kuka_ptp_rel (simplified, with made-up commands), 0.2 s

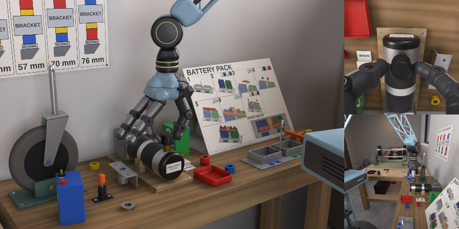R joints -9 38 40 110 -34 44 -34, 534 395 902, 0 0 -100, -22 98 0, 39, tips 0 -32 176, 30 124 157, 0 30 178, -30 125 157. Torso joints 468. Camera -509 786 1286, 89 -35 -28, -36 -93 1

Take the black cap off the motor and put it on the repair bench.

PTP_REL {A1 -3.88, A2 -1.58, A3 -5.30, A4 -0.15, A5 4.69, A6 -1.48, A7 17.22}
GRIP(39.5)
